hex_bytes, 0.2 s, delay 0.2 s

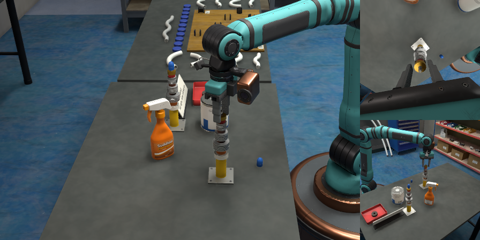R 91 738 1213, 0 100 0, 53 0 85, 39. Camera 967, -2 53 85, 100 4 0

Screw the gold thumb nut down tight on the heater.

8028008047FF7F6910FFF
